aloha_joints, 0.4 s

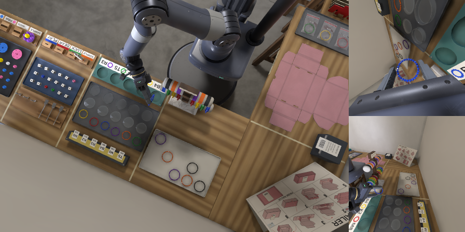R joints 55 54 99 66 69 126, 425 -192 131, 60 62 -50, -44 -26 -86, 63. Torso joints 541. Base. Camera 512 -11 1108, -6 -4 -100, -41 91 -1
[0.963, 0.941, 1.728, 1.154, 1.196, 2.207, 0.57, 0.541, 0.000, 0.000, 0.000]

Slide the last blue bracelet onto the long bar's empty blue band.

[1.173, 1.069, 1.674, 0.992, 1.487, 2.252, 0.52, 0.541, 0.000, 0.000, 0.000]
